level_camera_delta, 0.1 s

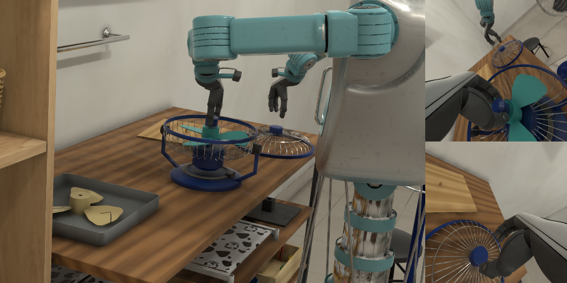R 255 522 2201, 0 100 0, -29 0 96, 60, tips 15 9 124, 21 84 125, 4 84 125. L 40 471 1824, -1 100 0, -19 0 -98, 25, tips 16 -25 124, 22 -65 125, 4 -65 125. Base. Camera 642, 2 28 96, 100 -9 0

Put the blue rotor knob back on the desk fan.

R500500500500500500501t500499500i500500500m500500500 L499500499499538499485t501482495i499513496m500505498 B500500500
